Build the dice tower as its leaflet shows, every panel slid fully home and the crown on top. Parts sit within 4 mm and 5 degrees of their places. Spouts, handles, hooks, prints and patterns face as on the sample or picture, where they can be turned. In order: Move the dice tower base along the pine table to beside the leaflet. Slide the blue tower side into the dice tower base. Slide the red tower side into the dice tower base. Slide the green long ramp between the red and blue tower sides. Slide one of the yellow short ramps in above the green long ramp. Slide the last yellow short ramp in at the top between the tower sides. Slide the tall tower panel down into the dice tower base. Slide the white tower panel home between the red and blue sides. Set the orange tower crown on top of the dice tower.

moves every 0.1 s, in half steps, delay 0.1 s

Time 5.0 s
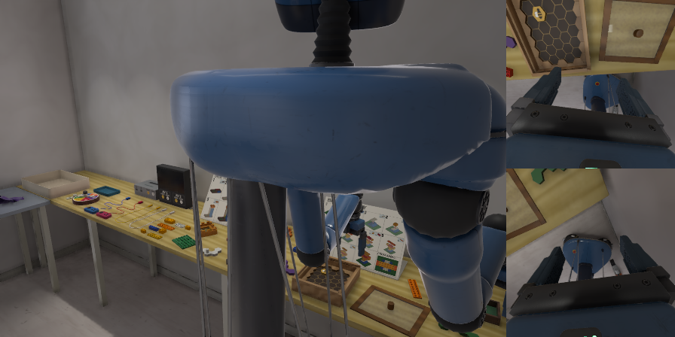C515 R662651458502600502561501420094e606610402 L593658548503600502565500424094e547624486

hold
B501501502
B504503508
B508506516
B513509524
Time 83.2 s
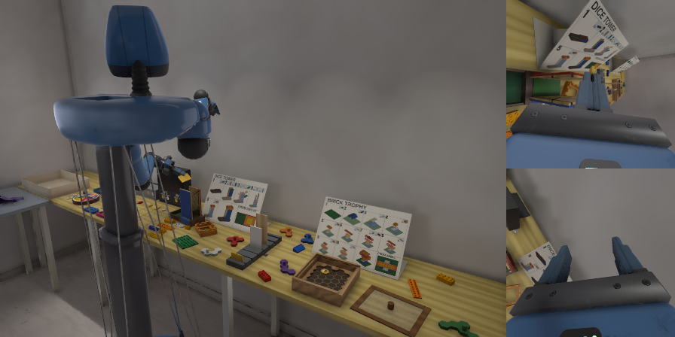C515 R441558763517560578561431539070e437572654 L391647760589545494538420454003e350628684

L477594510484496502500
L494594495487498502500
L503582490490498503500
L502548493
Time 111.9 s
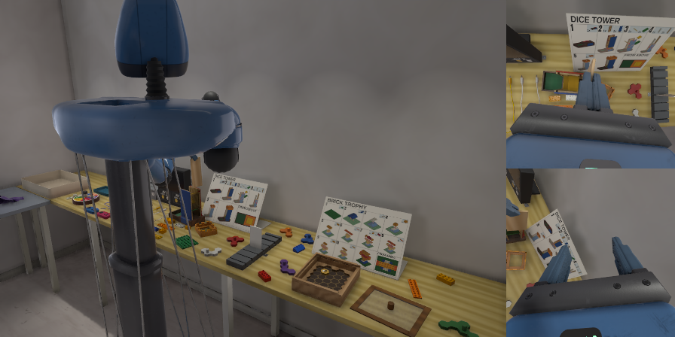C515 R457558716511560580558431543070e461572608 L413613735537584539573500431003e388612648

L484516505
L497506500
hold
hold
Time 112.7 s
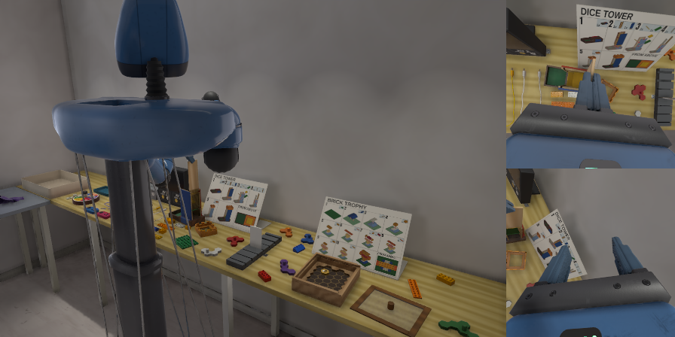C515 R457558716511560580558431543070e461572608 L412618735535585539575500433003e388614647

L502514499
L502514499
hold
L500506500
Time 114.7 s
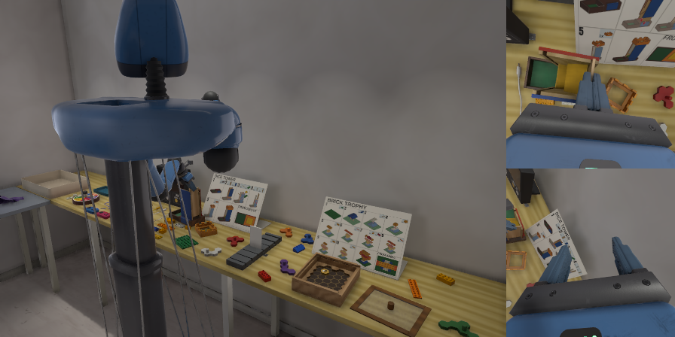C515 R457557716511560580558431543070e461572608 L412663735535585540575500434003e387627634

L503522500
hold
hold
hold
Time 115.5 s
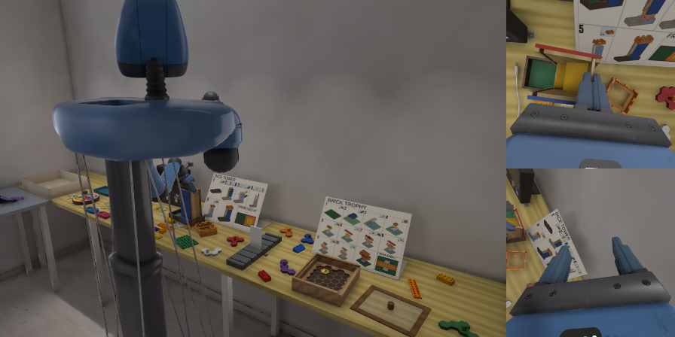C515 R457558717511560579558431543070e461572608 L412663735535585540575500434003e387627633

hold
hold
hold
hold
hold
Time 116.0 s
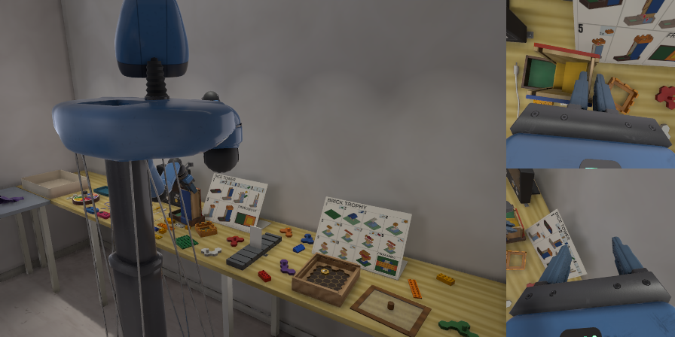C515 R457557716511560580558431543070e461572608 L412663735535585540575500434014e387627633

hold
L500480500
L503462498500502500517
L516450485500508500500
L533450471500516500500
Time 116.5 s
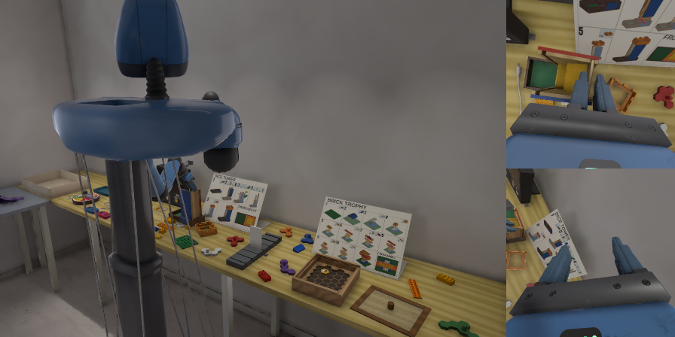C515 R457558716511560580558431543070e461572608 L412658735536585539574500433015e388627634

L551468455500524500500
L565492444497532500500
L573506438497536500500
L574512435500536500500
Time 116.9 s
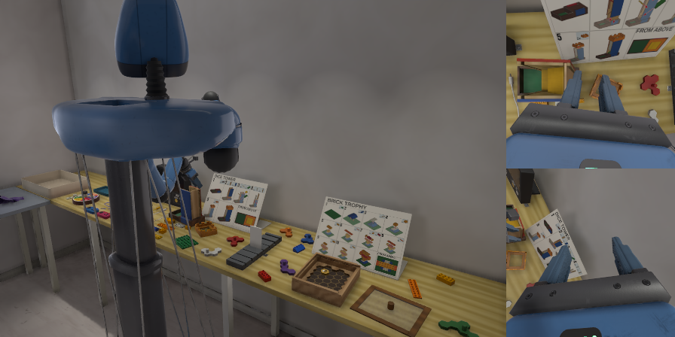C515 R457558716511560580558431543070e461572608 L424652724543585531559500419031e391629631

L574516432500534500500
L575518429497534500500
L575518429497534500500
L575520429497536500500
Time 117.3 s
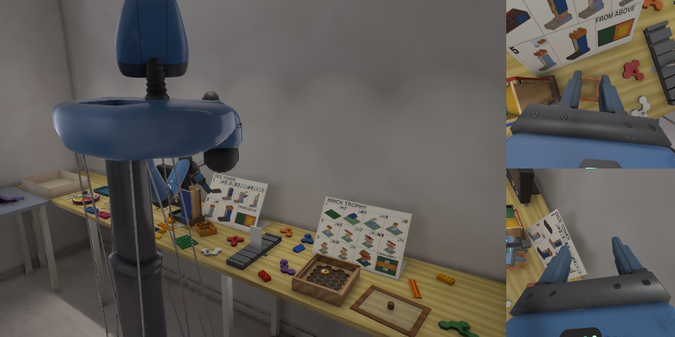C515 R457558716511560580558431543070e461572608 L441656709549585518535499407031e396633624

L574520432499534498500
L575520429499534498500
L572520429497534500500
L572522429497534500500
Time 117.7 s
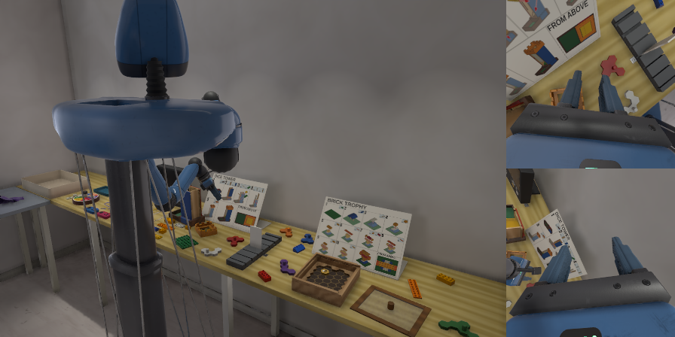C515 R457558716511560580558431543070e461572608 L458660694552585504510498400031e401635620

L572522429500534500500
L571520427500534500500
L569520429499532498500
L569520429499532498500
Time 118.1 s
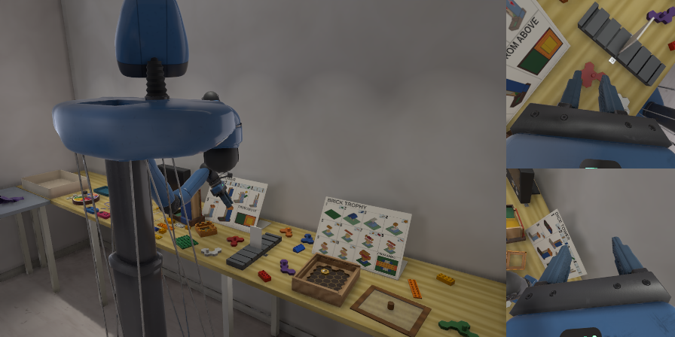C515 R457558716511560580558431543070e461572608 L475666676551585488481498402031e407636615

L569520429499534498500
L569520429499534498500
L569520429500534500500
L566520431500532500500
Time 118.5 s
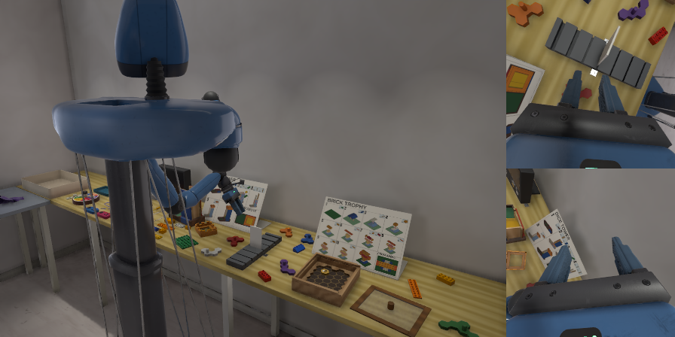C515 R457558716511560580558431543070e461572608 L489670662547585476459497409031e414634613

L553516443499526498500
L536510461499518498500
L517504480
L505500494500502500500
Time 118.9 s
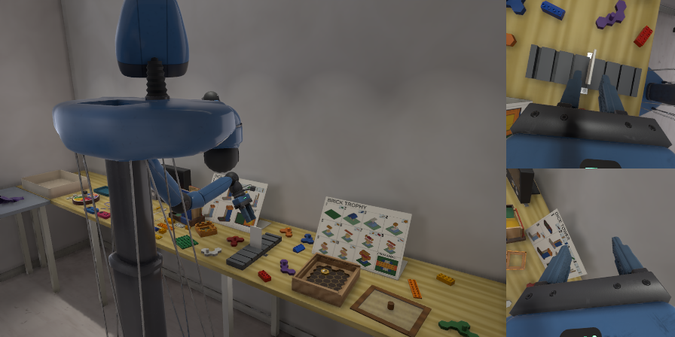C515 R458558716511560580558431543070e461572608 L499674651542585468444497417031e419633612

hold
hold
hold
hold
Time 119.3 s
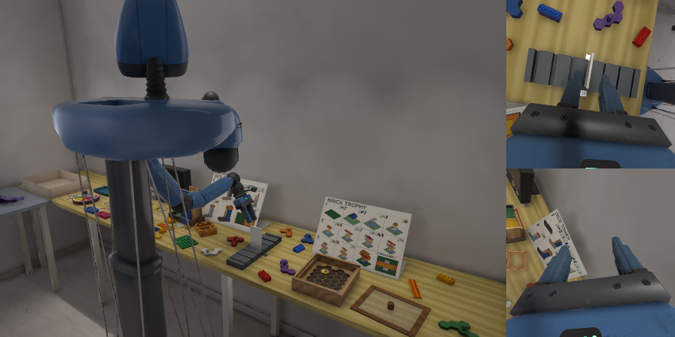C515 R457558716511560580558431543070e461572608 L499674651542585468443497418031e419632612

L508516494
L516534488
L519540486
L517536490
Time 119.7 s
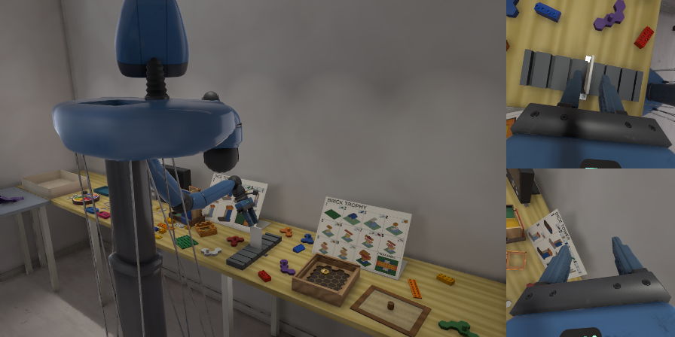C515 R457558716511560580558431543070e461572608 L502680649542585468443497418031e420632611

L510522493
L503506498
hold
L500498500500500500468
hold
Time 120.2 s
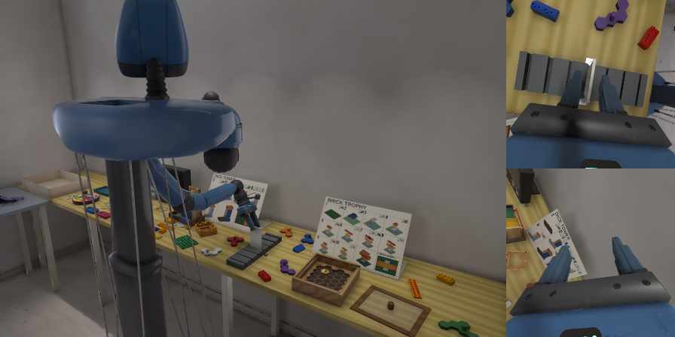C515 R457558716511560580558431543070e461572608 L504682648542585468443497418031e421632611

hold
hold
hold
hold
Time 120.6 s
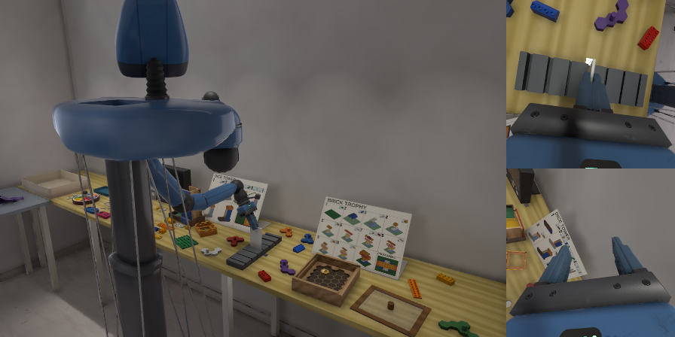C515 R457558716511560580558431543070e461572608 L504682648542585468443497418003e421632611

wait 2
L499488498
L498472501
L490456510500496500500
L478444521500492500500
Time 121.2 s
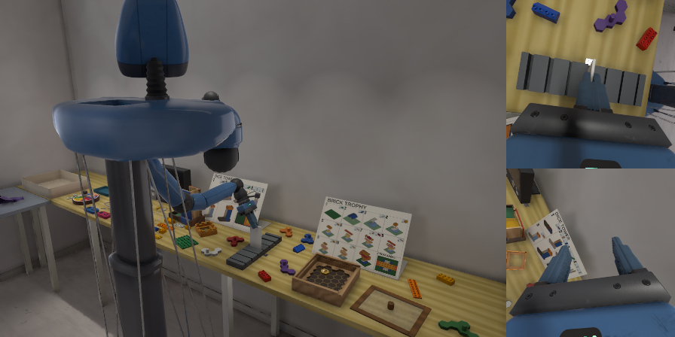C515 R457558716511560580558431543070e461572608 L503678648542585468444497417003e421632611

L460440537500484503500
L447442552500478503500
L438448561498476501500
L435452563498476501500
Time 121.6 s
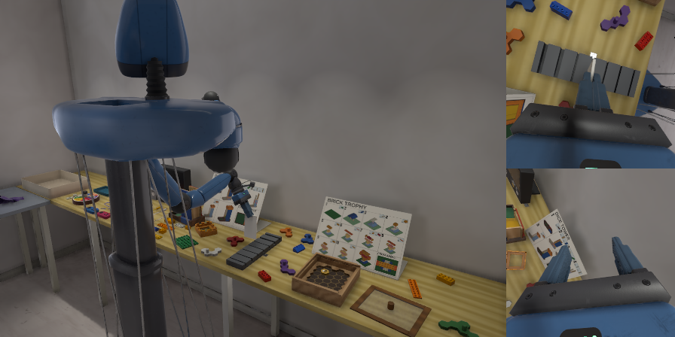C515 R457557716511560580558431543070e461572608 L494666658545585474455496411003e416633614

L436456565500474503500
L437458567501474502500
L437460569502472499500
L435462571503470498500
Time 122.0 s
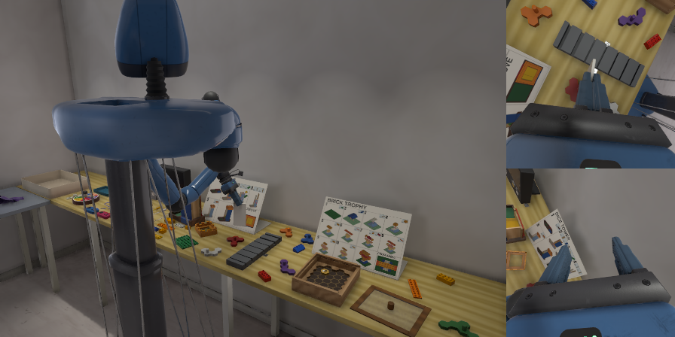C515 R457558716511560580558431543070e461572608 L479656673549585483474496403003e410633619

L435464573503470498500
L435464573503472498500
L434464572503472498500
L434466569503472498500
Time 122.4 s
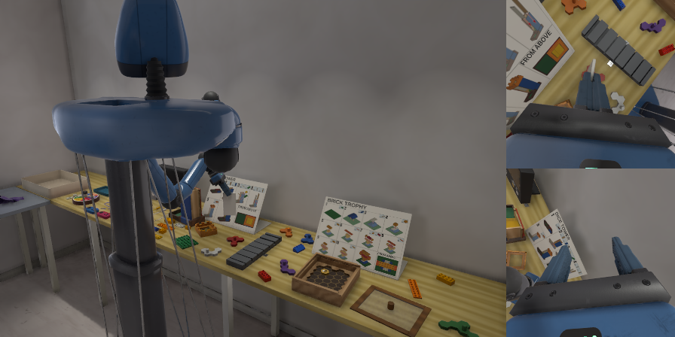C515 R457558716511560580558431543070e461572608 L465648689553585497496498400003e404631625

L433464570504472499500
L431462569503472500500
L430462567502472499500
L430462567502472499500
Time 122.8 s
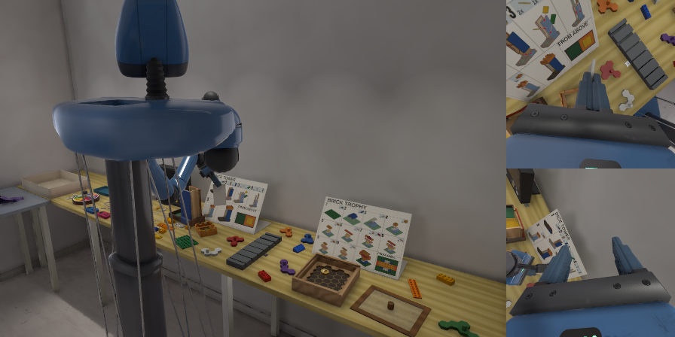C515 R457558716511560580558431543070e461572608 L450640704553584510518500402003e399627631

L429464565501474502500
L428464564500474503500
L424462562500474503500
L423462560500474503500
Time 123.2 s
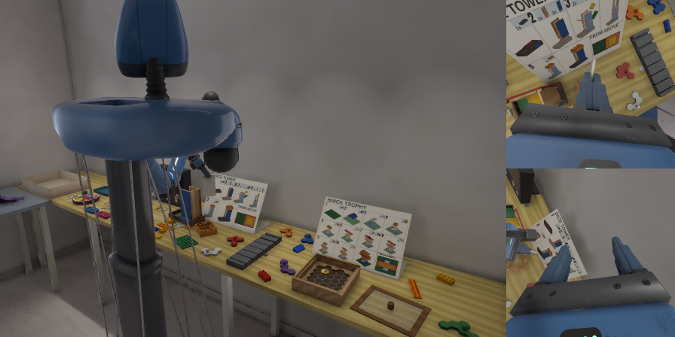C515 R457558716511560580558431543070e461572608 L434632719550584520538500407003e393621639

L424466562498472501500
L422470563498472501500
L421476564500472500500
L421482564501470502500
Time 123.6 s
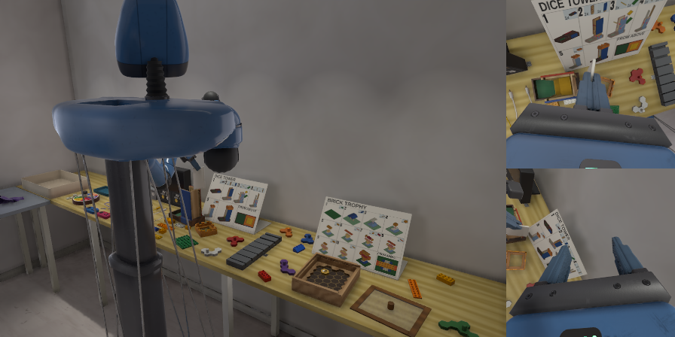C515 R457558716511560580558431543070e461572608 L416625733544585529556499417003e387613647

L421490564501470502500
L424500562502472499500
L443518545502480499500
L468528524501488502500
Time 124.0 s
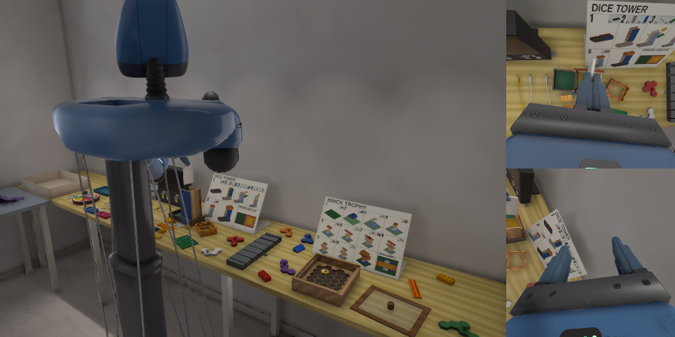C515 R457558716511560580558431543070e461572608 L399624747537585538572499431003e380607652

L489522508501494502500
hold
hold
hold
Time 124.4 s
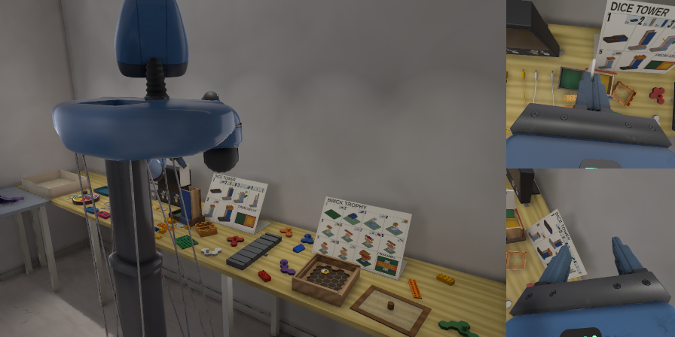C515 R457558716511560580558431543070e461572608 L397628749535585540575500434003e380607651

L500508497
L500516497500500497500
L502518499
L500516500
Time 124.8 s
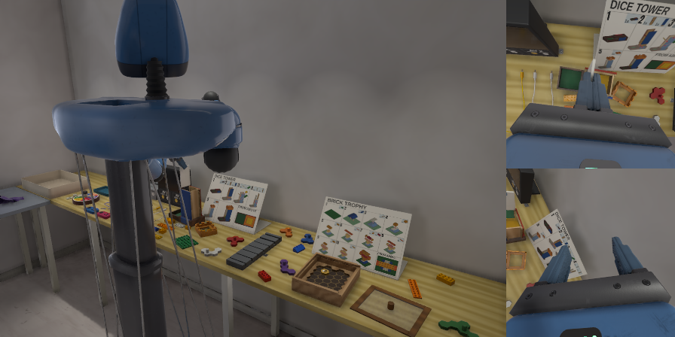C515 R457558716511560580558431543070e461572608 L397630748536584540575499434003e380609650

L502516499
L502514499
L502508499
hold
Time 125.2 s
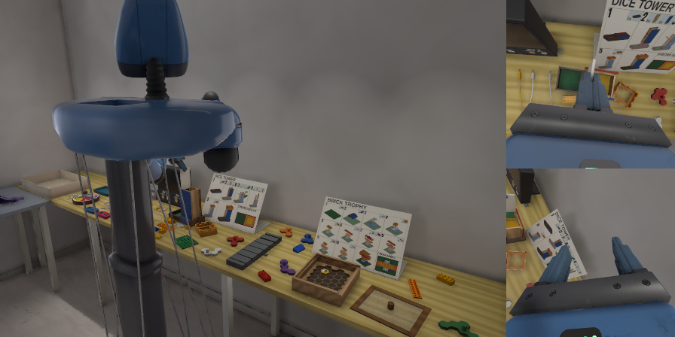C515 R457558716511560580558431543070e461572608 L397634749536585540575500434003e380610650

hold
hold
L499514498
L499530498
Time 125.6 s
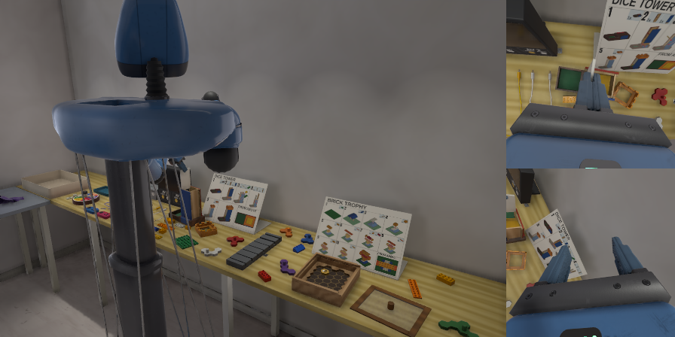C515 R457558716511560580558431543070e461572608 L397635749536585540575500434003e380610649

L500546500
L502556499
L502562499
L502562499
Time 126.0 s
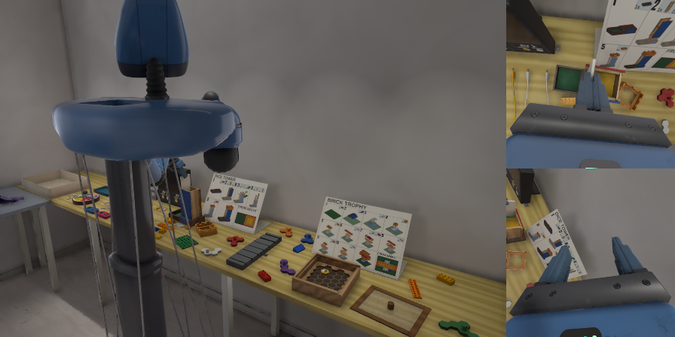C515 R457558716511560580558431543070e461572608 L397647749536585540575500434003e380614647

L500560497
L500560497
L502550499
L502540499
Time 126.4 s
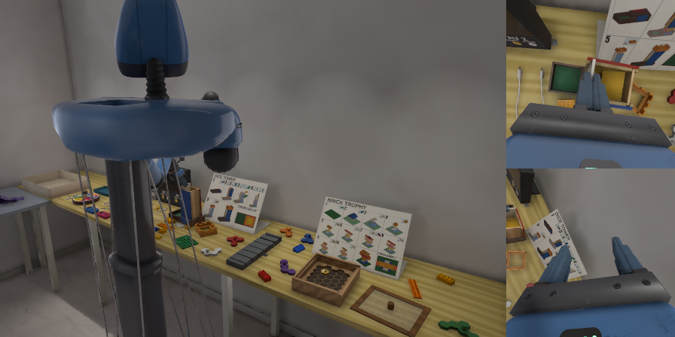C515 R457558716511560580558431543070e461572608 L397660749536584540575500434003e380615645

L502530499
L503522500
hold
L502514499
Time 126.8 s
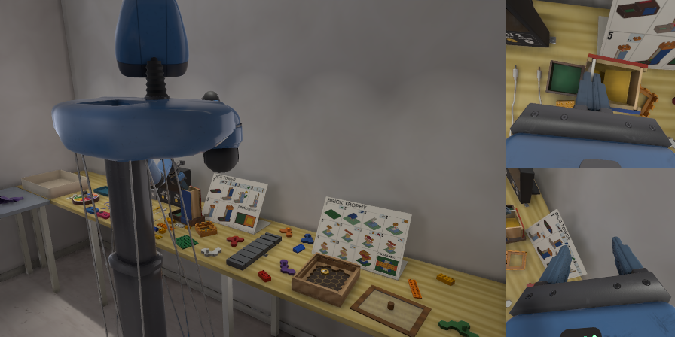C515 R457557715511559580558431543070e461572608 L397663749536584540575500434003e381615646

hold
hold
L502508499
L500500497500500500511
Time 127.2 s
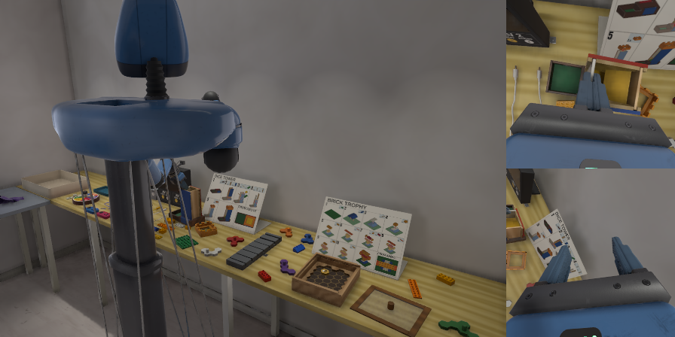C515 R457557716511560580558431543070e461572608 L397663749535585540575500434003e381615646

hold
L500500497
hold
L500496500502500499500
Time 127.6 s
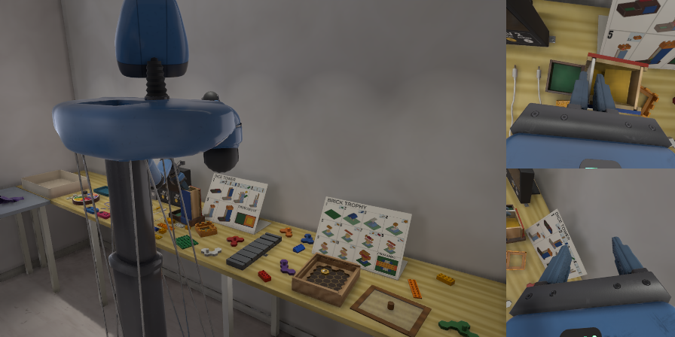C515 R457558716511560579558431543070e461572608 L397664748535585540575500434014e381616645

hold
hold
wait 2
L499480498
L502462496500500500517
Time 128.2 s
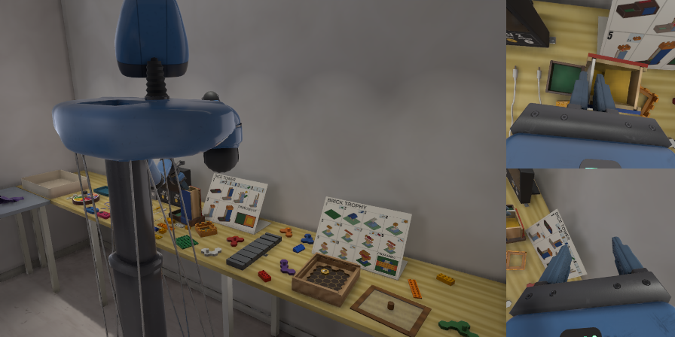C515 R457558716511560579558431543070e461572608 L397662748536584540575500434014e380616645

L513448488502502499500
L528444474503506498500
L548458454506510495500
L566478438509512496500
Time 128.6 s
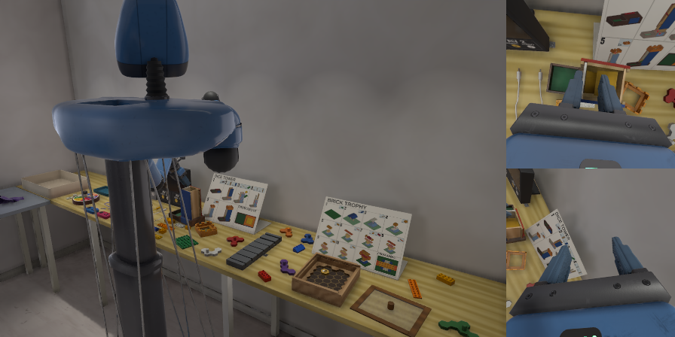C515 R457558716511560579558431543070e461572608 L401652744538583541573500432031e382621641

L573498431511514494500
L572512429510514493500
L565530429507514492500
L554546432506514491500
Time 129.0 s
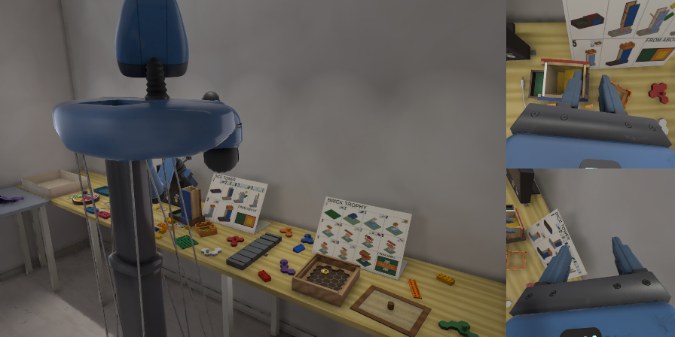C515 R457558716511560579558431543070e461572608 L417652729546578543566503425031e387633626

L545560437504514492500
L537570440504512492500
L533574441503512490500
L529576441503514490500
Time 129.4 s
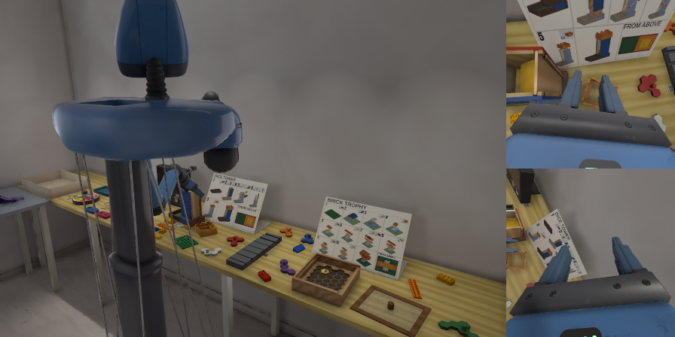C515 R457558716511560580558431543070e461572608 L426666715554574541558502419031e388640612

L527576442506514491500
L525578444506512491500
L525578444503512490500
L524576445501512492500
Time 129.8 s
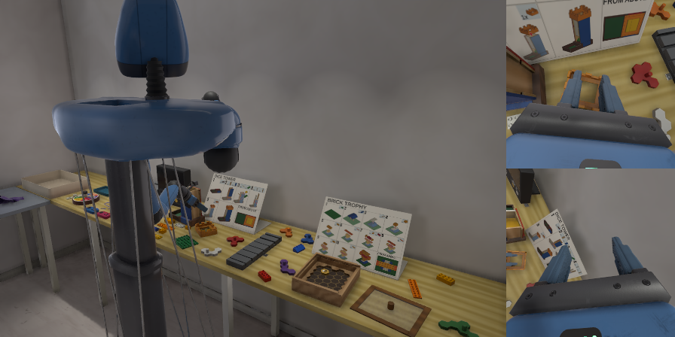C515 R457558716511560580558431543070e461572608 L432683703563568537550501413031e387644600

L518560454502508493500
L513542468504506495500
L505522484
L501506494
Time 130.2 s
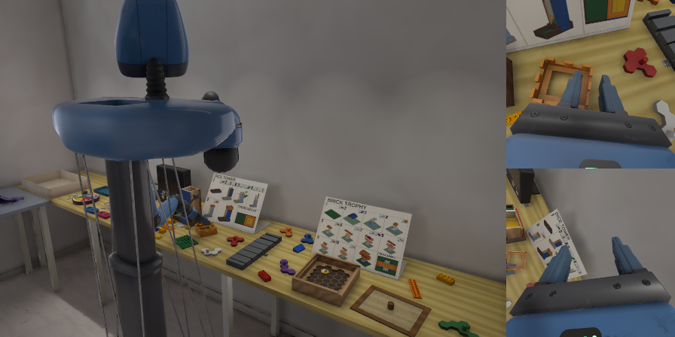C515 R457558716511560580558431543070e461572608 L436696694569564534545500411031e387646595

hold
hold
hold
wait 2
L500500503
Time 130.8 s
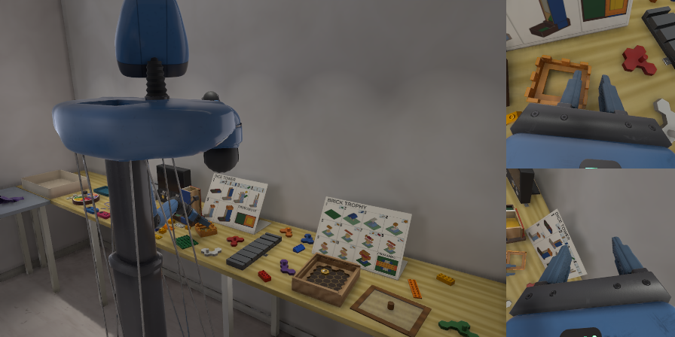C515 R457558716511560580558431543070e461572608 L436696694569564534545500411031e387646595

hold
L500498500
hold
hold
L506522501
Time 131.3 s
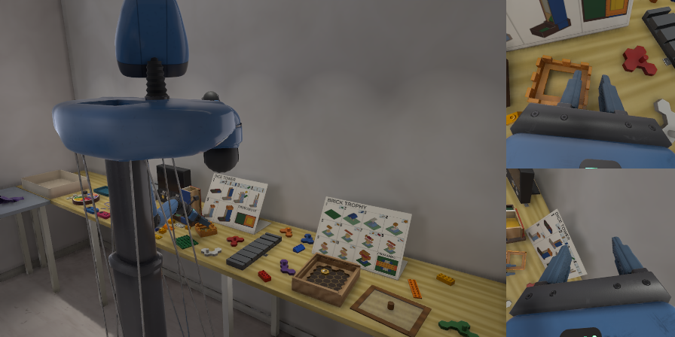C515 R457558716511560580558431543070e461572608 L436696694569564535545500411031e387646595

L512544506499500498500
L515550506
L514546505498500501500
L508528504
